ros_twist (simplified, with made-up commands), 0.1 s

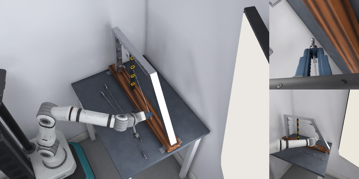R 645 -238 122, 86 15 -48, -49 49 -72, 12. Base. Camera 194 -910 1322, 30 56 -77, 88 -48 -1

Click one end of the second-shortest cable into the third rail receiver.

twist: {linear: {x: 0.073, y: 0.058, z: 0.165}, angular: {x: -0.35, y: -0.61, z: -0.09}}
gripper: {position: 0.000}
cmd_vel: {linear: {x: 0.000, y: 0.000}, angular: {z: 0.00}}
